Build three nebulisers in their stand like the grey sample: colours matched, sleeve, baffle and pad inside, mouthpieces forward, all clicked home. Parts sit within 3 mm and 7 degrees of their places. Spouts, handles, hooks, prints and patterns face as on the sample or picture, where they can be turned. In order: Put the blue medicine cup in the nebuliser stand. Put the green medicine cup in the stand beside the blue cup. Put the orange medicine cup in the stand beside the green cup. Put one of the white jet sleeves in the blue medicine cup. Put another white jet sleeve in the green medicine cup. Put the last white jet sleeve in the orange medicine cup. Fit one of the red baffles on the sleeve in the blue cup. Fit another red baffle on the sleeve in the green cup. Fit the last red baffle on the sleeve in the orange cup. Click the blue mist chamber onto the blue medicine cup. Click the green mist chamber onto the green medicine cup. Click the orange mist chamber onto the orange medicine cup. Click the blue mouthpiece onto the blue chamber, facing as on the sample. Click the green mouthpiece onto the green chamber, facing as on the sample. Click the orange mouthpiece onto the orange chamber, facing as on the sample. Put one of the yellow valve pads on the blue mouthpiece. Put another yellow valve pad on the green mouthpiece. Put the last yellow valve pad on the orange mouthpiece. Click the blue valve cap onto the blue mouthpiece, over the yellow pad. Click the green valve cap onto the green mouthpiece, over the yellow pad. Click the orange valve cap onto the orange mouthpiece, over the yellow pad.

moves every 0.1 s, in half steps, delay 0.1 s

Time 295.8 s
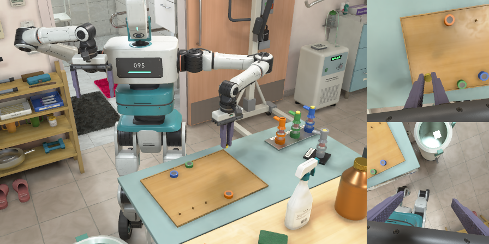C530 R410672609500600500400500504128e341619636 L547729600500600499414499449020e591659662

L587480559e497500596
L587480556e489502592
L587480556e484500583
L588482558e480502577
L588482558e479502568
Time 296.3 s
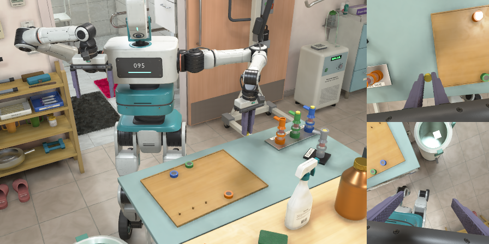C530 R410672609500600500400500504128e341619636 L572724616499600500414499449020e589658690

L587480556e480502558
L587480556e482500549
L588482558e482500542
L588482558e484500534
L586484554
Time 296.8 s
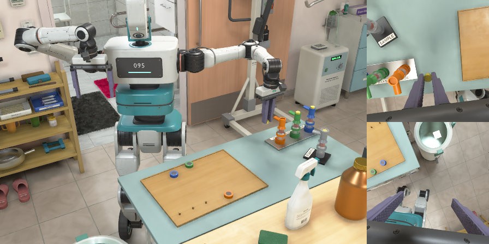C530 R410672609500600500400500504128e341619636 L597718632499600500414499449020e583659706

L578492548
L564504542
L540512527
L520516513
L508512505
